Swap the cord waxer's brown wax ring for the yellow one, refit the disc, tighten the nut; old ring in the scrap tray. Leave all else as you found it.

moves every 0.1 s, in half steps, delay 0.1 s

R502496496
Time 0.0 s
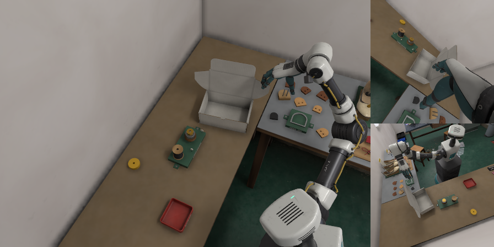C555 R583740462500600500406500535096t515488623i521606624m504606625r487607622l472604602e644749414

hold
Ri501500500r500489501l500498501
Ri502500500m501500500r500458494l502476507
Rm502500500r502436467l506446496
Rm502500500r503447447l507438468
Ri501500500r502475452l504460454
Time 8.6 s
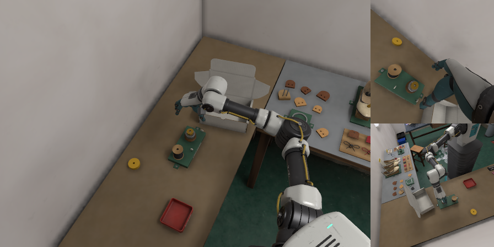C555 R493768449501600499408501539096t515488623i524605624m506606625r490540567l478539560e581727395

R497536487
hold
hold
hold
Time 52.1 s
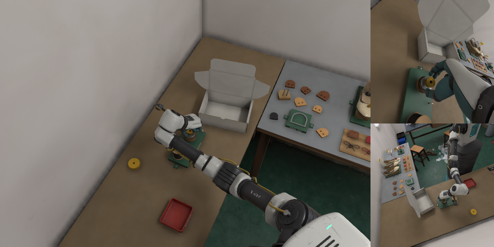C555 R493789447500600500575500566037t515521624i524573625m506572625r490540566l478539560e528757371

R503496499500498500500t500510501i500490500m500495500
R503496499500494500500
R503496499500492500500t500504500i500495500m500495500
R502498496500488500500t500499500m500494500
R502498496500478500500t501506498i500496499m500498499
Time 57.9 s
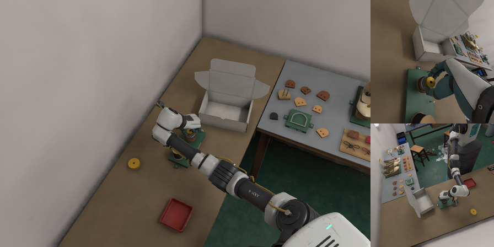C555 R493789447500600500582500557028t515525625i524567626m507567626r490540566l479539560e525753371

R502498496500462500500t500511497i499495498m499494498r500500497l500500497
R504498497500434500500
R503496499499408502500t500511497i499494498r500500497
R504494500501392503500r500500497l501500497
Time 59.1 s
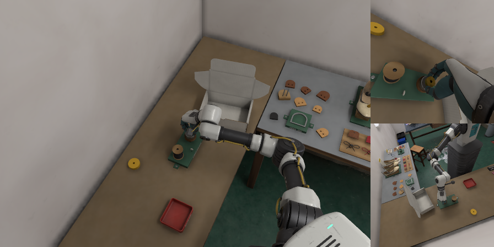C555 R493789446501600501423500564024t516528624i524567626m506567625r491540557l479540552e581745388

R503492499499424502500t499513496m501493497r499501499l500501499
R502492501499426502500
R502494501499426502500
R503494499500424500500t502513497r500502499l500501500
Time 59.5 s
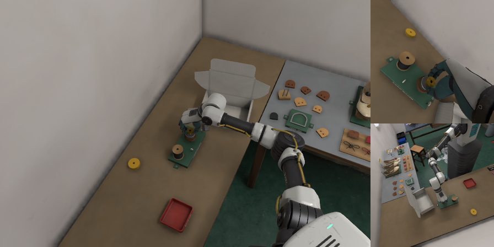C555 R493789447500600500402500518025t514528624i524567626m507567625r490541556l478541551e579739391

R501494498500424500500
R499492497500430500500
R500494496500448500500
R501494494500466500500
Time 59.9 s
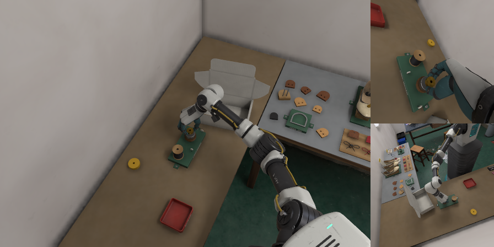C555 R493789447500600500404500471025t515527624i524566626m507567625r490543556l478542551e562743391

R503494495500484500500
Rt501510498i499494498m499495499
hold
hold
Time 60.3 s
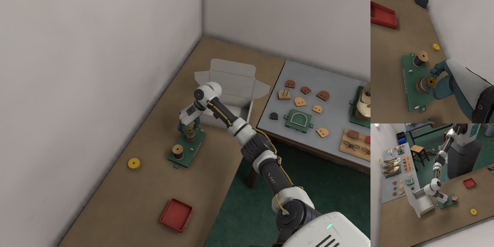C555 R493788447500600500408500461025t515527624i524566626m506567625r490543556l478542551e554741390

R502476496
R505458494502500501500
R518448482502490501500
R532454467500480500500
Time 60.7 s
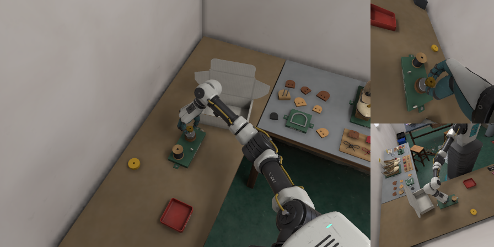C555 R493784447500600500408500461025t514526624i524566625m506566625r490543556l478542551e555741391

R546466454500470500500t502513497i499493498m500494498
R554480446500466500500t502514496
R558496442500462500500t502515496i498492498m500493498
R558508442500462500500
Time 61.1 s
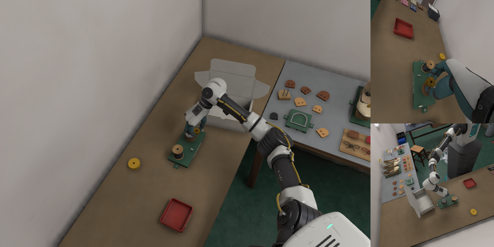C555 R502779438500600501418501443024t515527624i524566625m506566625r490543556l478542551e568737393

R554534446499464502500
R549560451497468501500i499492498
R538588461497476501500
R524598474500484500500
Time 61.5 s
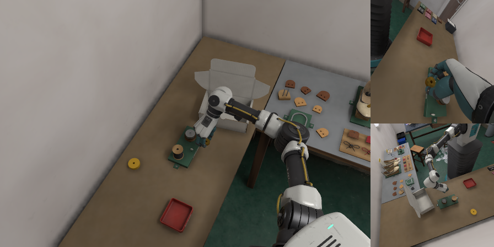C555 R511787429500600500433500426024t515527624i523566625m506566625r490543556l478542551e581730394

R513594484500490500500t502512497i499493498m501494498
R506578492t502511497m501495498
R501554494t502512497m500494498
R500534496t501514496i498492498
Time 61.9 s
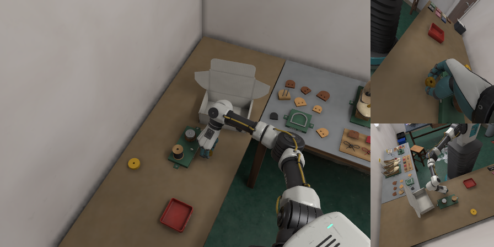C555 R514805427500600500438500422025t515526624i524566625m507566625r490543556l478542551e580740391

Rt501513497i499493498
R502502496t501510498i499494499m500496499
Rt501511497m500495498
hold
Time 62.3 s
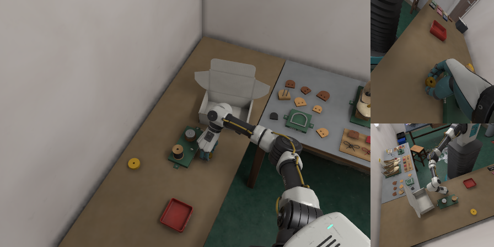C555 R514808426500600500437500422025t515526624i524566626m506566625r490543556l478542551e578744389

hold
Rt500506499i499497499m500498499
R501496498t500500501i500501500m500500501
R501488498t500498500i500502500m500502500
R501480498t500496500i500504500m500504500
R501466498t500490499i500511499m500511499r500499502l500499501
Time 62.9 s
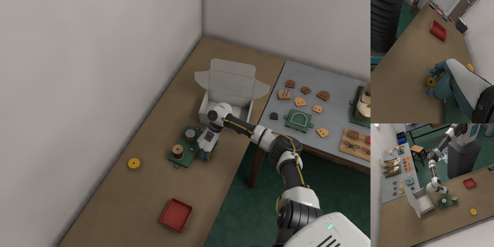C555 R514808426500600500437500422029t515524625i524568626m506568626r490543556l478542551e578744390

R501452498t500485500i500515500m500515500r500497503l501498505
R497424501500504500500t500489500i500512500r500498506l500499503
R492404507500510500500r500499504l501499506
R479400519500520500500l500499504
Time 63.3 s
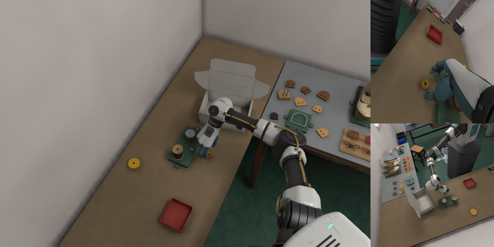C555 R513797427500600500436500423056t515511624i524582626m506582625r490540560l478540555e581737392

R467414530500528500500r500501504
R456440538500536500500
R454464542500538500500l501500501
R454484542500538500500r500500502l501500501
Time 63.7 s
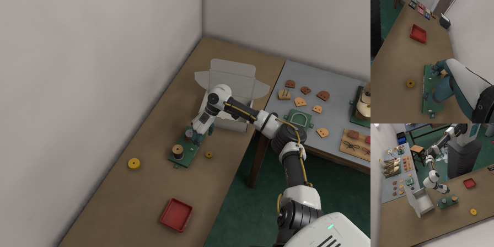C555 R507783434500600500423500437058t515511624i524583626m506583625r490541564l478539558e579731394

R454494542500538500500r500499501
R453502539500538500500
R456512538502538501500
R464532531503532499500
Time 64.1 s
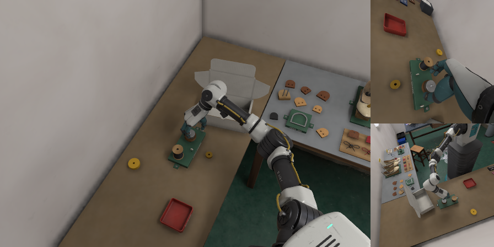C555 R498782442500600499409500459058t515511624i524583626m506583625r490540566l479539559e568738393

R476552521503522499500
R488556510
R496546503502504501500
R501524498
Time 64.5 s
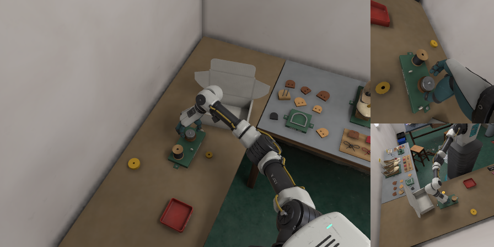C555 R493792447500600500404500471058t515511624i524583626m506583625r490540566l479539559e559744390

hold
hold
hold
hold
Rt500512500i500488500m500488500
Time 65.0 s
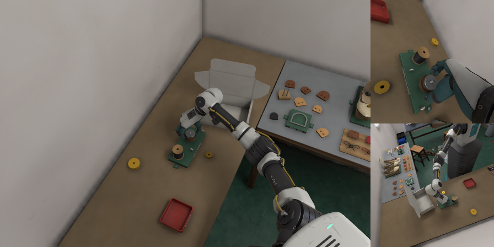C555 R493795447500600500404500471058t515511624i524583626m506583625r490540566l479539559e559745389

hold
Rt500512500i500488500m500488500
Rt500501499i500500499m500500499
Rt501505499i499499499m500499499r500500499l500500499
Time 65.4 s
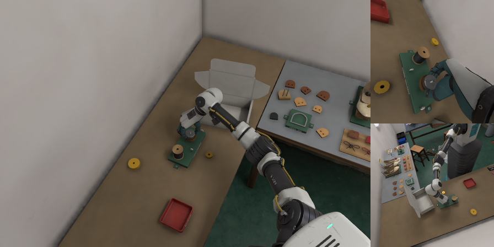C555 R493795447500600500404500471038t515519625i524572626m506572626r490540566l479539559e559745389

Rt501511498i499496499m500497498r500500497l500500497
R502484496t501513498i499495499m500495499l501500497
R502466496t501514497i500492499m500493498r500500497
R502446496m500493498r500500497l501501498
R503436495l500500498
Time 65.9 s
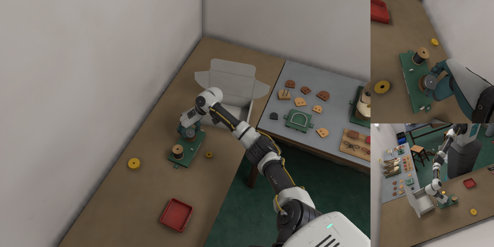C555 R493793447500600500404500471037t515521624i524573625m506572625r490540563l479539557e559744390

R504436484500494500500r500500497l500500498
R508446466500484500500r500500497l500500498
R511460447500474500500
R515476434500466500500r500501498l500501498
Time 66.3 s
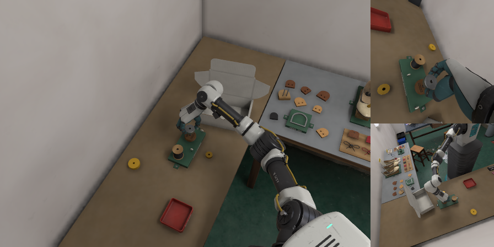C555 R493782444500600500406500467036t515521624i524572625m506572625r490540559l479540554e563741392

R517484426500462500500
R516490423500462500500
R515492425500462500500r499501499l500501499
R515496425498462499500
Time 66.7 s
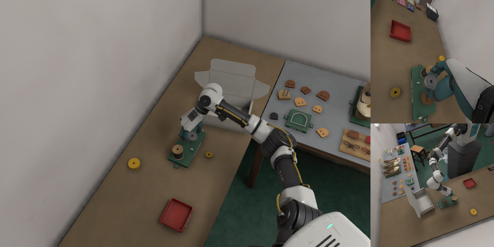C555 R496779432500600501416501446036t515521624i524572625m506572625r491541558l479541552e573737393

R515502425497462501500
R515510425499462502500r500501499l500501499
R515526425500462500500
R514544427500462500500
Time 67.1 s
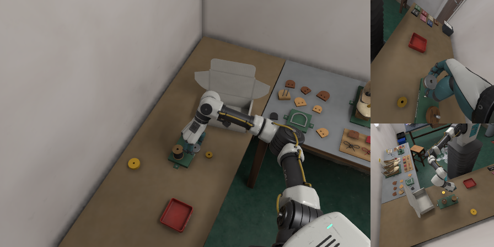C555 R498780417500600500433500426036t515521624i524572625m506572625r490542557l478542551e579733394

R513568435498466499500
R509586451500474500500
R505594467500484500500
R503586481500492500500
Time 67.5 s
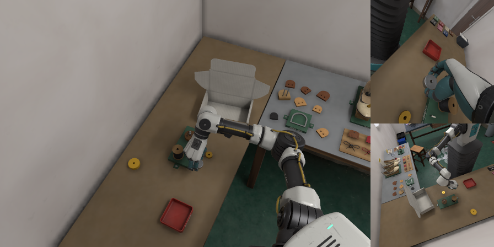C555 R501793405500600500451500413036t515521624i524572625m506572625r490542556l478542551e579741391

R502566492
R500542496
R501520498
R501506498
